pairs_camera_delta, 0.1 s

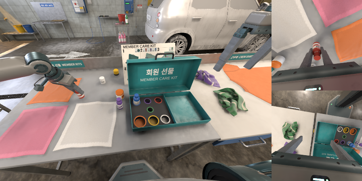R 393 -96 363, 0 71 70, -99 8 -9, 128. L -376 9 599, 7 46 88, -97 -17 17, 35. Base. Head -7 45. Camera 1349, 0 -71 -71

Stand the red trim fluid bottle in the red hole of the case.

R: position x=+0 y=+0 z=+0 rotation rx=+0.1 ry=+0.0 rz=+0.0 | L: position x=+1 y=-39 z=-39 rotation rx=+0.0 ry=+0.0 rz=+0.0 grip=-3 | base forward=+0 left=+0 turn_left=+0.0
